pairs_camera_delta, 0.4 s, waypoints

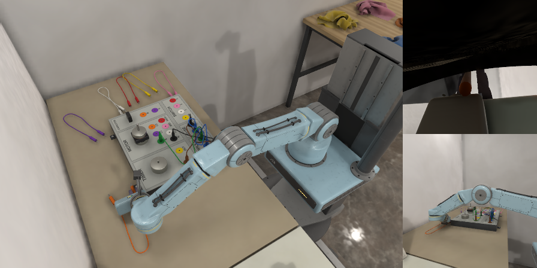R -232 202 1030, -38 -21 90, -89 35 -30, 10. Base. Camera 918, -2 -67 -74

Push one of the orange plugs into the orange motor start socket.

position x=-1 y=-48 z=-38 rotation rx=-8.3 ry=+5.8 rz=+0.8 grip=-10 | base forward=+0 left=+1 turn_left=+0.0
